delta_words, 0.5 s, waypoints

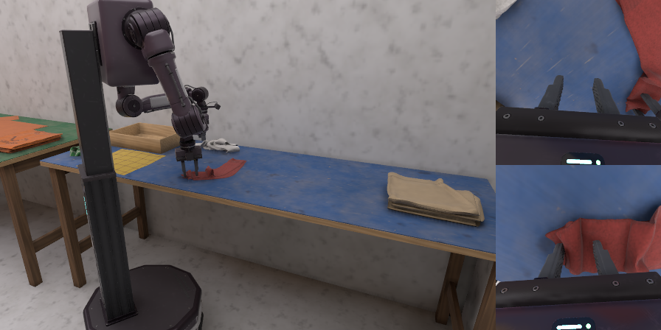R -254 560 1403, 4 100 1, 96 -5 28, 42. L -225 448 1618, 0 100 0, 38 0 -93, 43. Base. Camera 576, 0 35 94, 100 0 0

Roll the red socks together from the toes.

R right 8 away 2 tipaway 0 close 20 L right 0 B500500500
